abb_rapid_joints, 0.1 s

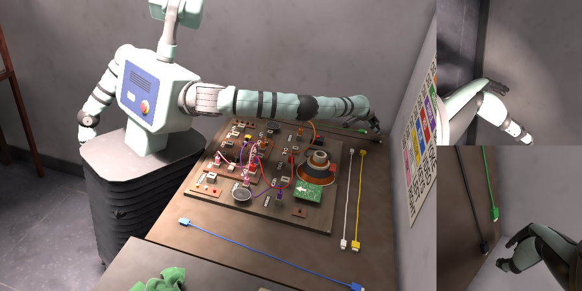R joints 86 70 -84 50 -105 26 143, 742 -548 857, 34 -61 -71, 87 49 0, 15, tips 13 20 105, 13 59 105, 5 36 62. L joints -29 14 -37 52 20 102 99, 53 303 536, 94 1 34, -27 -61 74, 81, tips 13 10 103, 18 -89 104, 3 -90 105. Torso joints 144. Base. Camera -593 -1050 1613, 56 61 -56, 76 -65 4
T_ROB_R: MoveAbsJ [85.6,69.9,-84.4,49.6,-105.4,25.9,142.9], vmax, fine, tool0;
T_ROB_R: g_MoveTo 14.8;
T_ROB_R: Set_thumb [12.8,20.3,104.5];
T_ROB_R: Set_index [12.7,58.9,105.3];
T_ROB_R: Set_middle [5.4,36.4,62.0];
T_ROB_L: MoveAbsJ [-29.4,14.1,-36.9,52.2,19.9,102.5,99.4], vmax, fine, tool0;
T_ROB_L: g_MoveTo 80.6;
T_ROB_L: Set_thumb [12.7,10.4,103.3];
T_ROB_L: Set_index [17.8,-89.1,104.2];
T_ROB_L: Set_middle [3.4,-89.6,105.2];
Set_torso [144.5];
Set_base [0.0,0.0,0.0];

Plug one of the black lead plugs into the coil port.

T_ROB_R: MoveAbsJ [85.7,69.9,-84.5,49.8,-105.9,25.9,143.4], vmax, fine, tool0;
T_ROB_R: g_MoveTo 15.1;
T_ROB_R: Set_thumb [12.7,20.3,104.5];
T_ROB_R: Set_index [12.6,59.0,104.5];
T_ROB_R: Set_middle [5.3,36.5,62.2];
T_ROB_L: Set_thumb [12.7,10.2,103.3];
T_ROB_L: Set_index [17.8,-89.0,104.3];
T_ROB_L: Set_middle [3.4,-89.4,105.3];
